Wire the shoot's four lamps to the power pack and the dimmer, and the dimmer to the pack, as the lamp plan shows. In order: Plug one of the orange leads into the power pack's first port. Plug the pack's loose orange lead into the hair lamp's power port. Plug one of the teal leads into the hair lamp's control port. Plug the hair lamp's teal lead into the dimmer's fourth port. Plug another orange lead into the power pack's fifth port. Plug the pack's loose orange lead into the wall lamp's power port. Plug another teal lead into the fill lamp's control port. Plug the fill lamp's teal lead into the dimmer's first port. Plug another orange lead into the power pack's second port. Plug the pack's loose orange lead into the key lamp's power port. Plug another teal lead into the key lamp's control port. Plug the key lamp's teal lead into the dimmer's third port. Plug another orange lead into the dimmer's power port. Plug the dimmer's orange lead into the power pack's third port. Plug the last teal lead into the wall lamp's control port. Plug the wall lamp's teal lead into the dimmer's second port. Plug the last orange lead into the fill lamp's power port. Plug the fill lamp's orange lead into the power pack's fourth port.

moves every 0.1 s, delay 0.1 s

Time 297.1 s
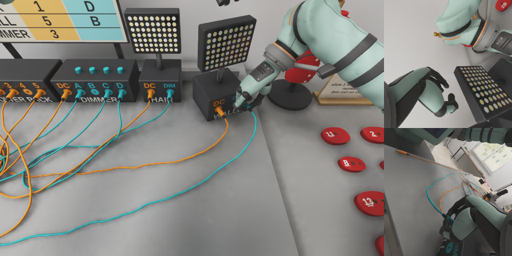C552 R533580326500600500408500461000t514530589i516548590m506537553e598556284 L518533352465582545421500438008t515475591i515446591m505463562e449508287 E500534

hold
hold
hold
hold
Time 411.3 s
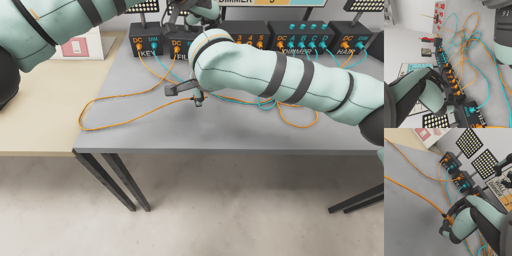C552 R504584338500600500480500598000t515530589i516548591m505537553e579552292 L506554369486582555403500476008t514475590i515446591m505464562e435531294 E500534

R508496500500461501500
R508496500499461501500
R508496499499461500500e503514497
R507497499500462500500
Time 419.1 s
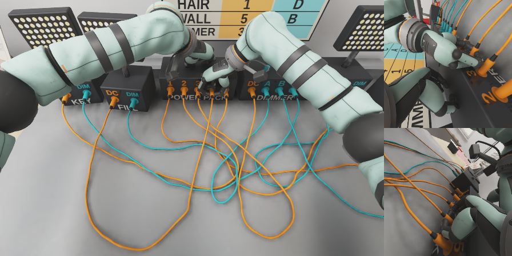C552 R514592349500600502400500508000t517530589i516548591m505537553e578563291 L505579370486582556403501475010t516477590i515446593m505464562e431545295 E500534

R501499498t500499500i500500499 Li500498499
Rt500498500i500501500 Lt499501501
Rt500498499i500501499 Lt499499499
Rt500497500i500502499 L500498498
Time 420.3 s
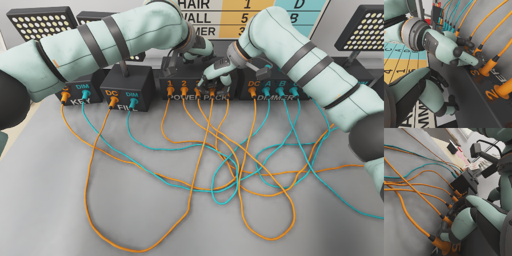C552 R515588347501600501400500509009t517523589i515553591m505537553e580561290 L504574367486582555403500474012t514478591i514443591m505464562e429542294 E500534

R508473469501501500500i500501501m500499506 L461479468495498499500
R517471466502503500500t498498501i499506501m500499506 L455483466494498498500t500503500i500497500
R528472470503504499500t498492501i499511500m500500505 L454484465493499498500t499509500i499492500
R536474475503505499500t497488501i498515500 L454484464492499499500t499513501i499487501
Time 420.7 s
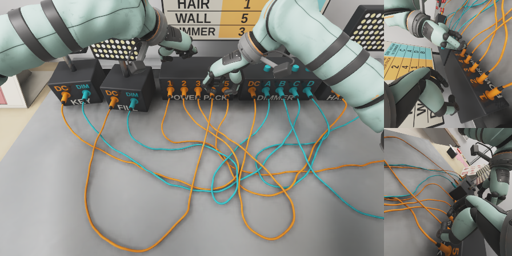C552 R519577335501600504401500511009t516523590i515555591m505536558e592558286 L488566355487586550404501472013t514478591i514442591m505464562e411537288 E500534

R540474478504506499500t498488502i499512501m500501502 L454484464492498499500t499511501i499490501
R541474480504506499500t499492501i499507501 L453484465493498498500
R541475480504505499500m500500501 L453484465493498498500e464486463
R541475480504505499500 L453484465492498499500
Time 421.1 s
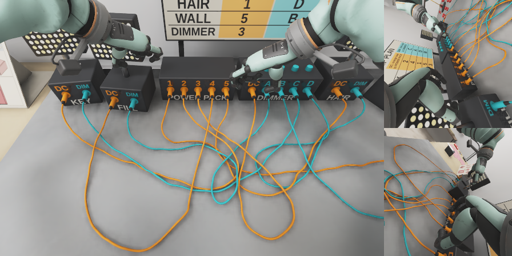C552 R535566326503599511402501520031t513510592i513570592m505537562e608551276 L468559339488590542405501470032t513491592i513430593m505464562e391532274 E500534

R542474480505506498500 L453484464492499499500
R541475480505506498500 L454484465492499498500
R539476481504506499500 L455484466493498498500
R536478482503505499500 L457486468493498499500
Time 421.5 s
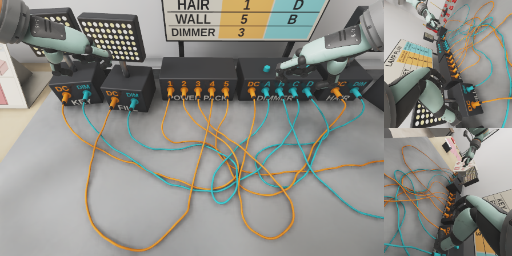C552 R554556318506598519404500529032t513508592i513570592m505537562e622543260 L447553324490594532405501468032t513492592i513430593m505464562e377526255 E500534

R528482486503504498500 L466488474494499499500
R519487491502503499500 L476491482
R511494495 L487495491498500500500
R504498498 L496498497498500500500
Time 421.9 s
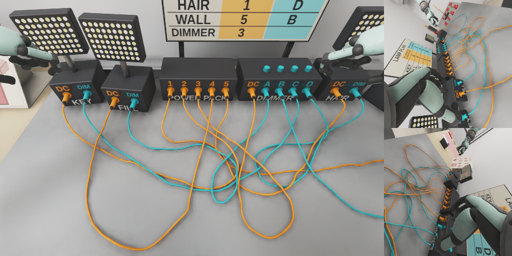C552 R566548313508597524406500534032t513508592i513570592m505537562e628536247 L432548313491596526406500466032t513492592i513430593m505464562e372523239 E500534

hold
hold
hold
hold
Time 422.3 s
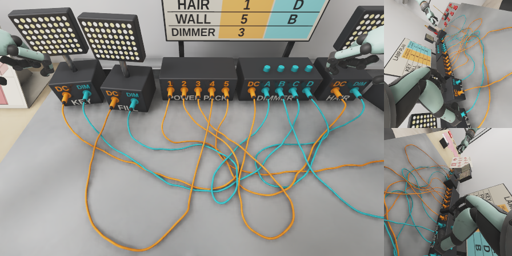C552 R567548312509597523406500535032t513508592i513570592m505537562e629535246 L431548312491597524406500466032t513492592i513430593m505464562e372522238 E500534

R501498498
hold
hold
hold
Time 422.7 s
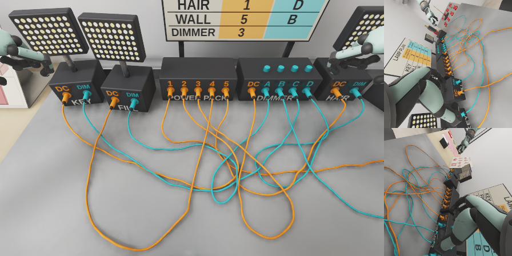C552 R567548312509597523406500535032t513508592i513570592m505537562e629535246 L431548312491597524406500466032t513492592i513430593m505464562e372522238 E500534

hold
hold
hold
hold
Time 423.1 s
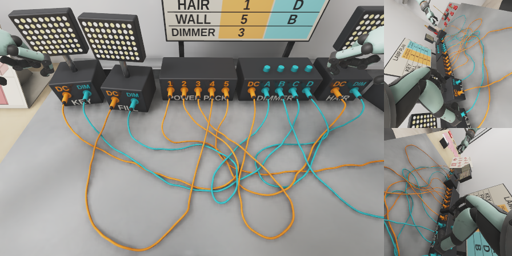C552 R567548312509597523406500535032t513508592i513570592m505537562e629535246 L431548312491597524406500466032t513492592i513430593m505464562e372522238 E500534

hold
hold
hold
hold
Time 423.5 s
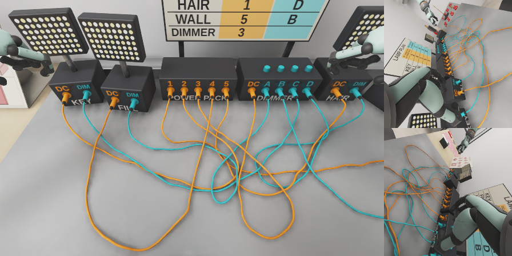C552 R567548312509597523406500535032t513508592i513570592m505537562e629535246 L431548312491597524406500466032t513492592i513430593m505464562e372522238 E500534

done
